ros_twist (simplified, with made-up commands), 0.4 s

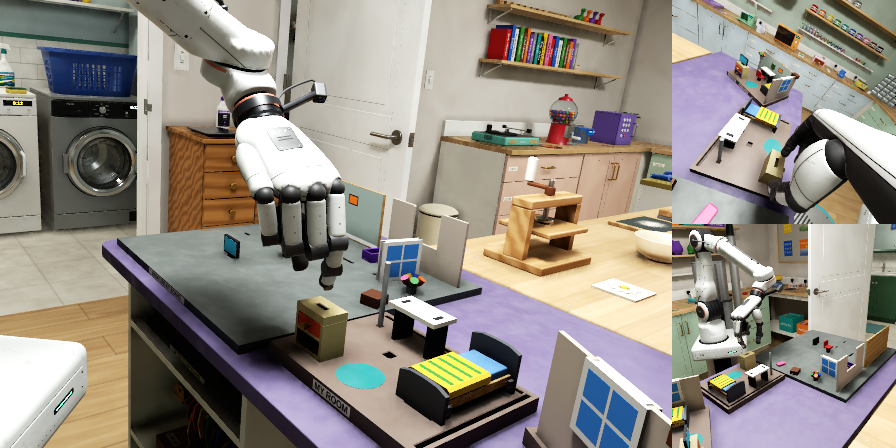R 459 216 129, 15 6 -99, 52 -85 3, 29, tips 21 32 176, 21 102 178, 9 62 105, -14 57 94, -30 56 84. Base. Camera 473 -488 378, 2 97 -26, 100 1 10

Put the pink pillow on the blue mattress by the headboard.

twist: {linear: {x: 0.030, y: 0.212, z: -0.028}, angular: {x: -0.13, y: 0.23, z: -0.26}}
gripper: {position: 0.030}
thumb: {thumb_x: 0.000, thumb_y: 0.000, thumb_z: 0.000}
index: {index_x: 0.000, index_y: 0.000, index_z: 0.000}
middle: {middle_x: 0.000, middle_y: 0.000, middle_z: 0.000}
ring: {ring_x: 0.000, ring_y: 0.000, ring_z: 0.000}
little: {little_x: 0.000, little_y: 0.000, little_z: 0.000}
cmd_vel: {linear: {x: 0.000, y: 0.000}, angular: {z: 0.000}}
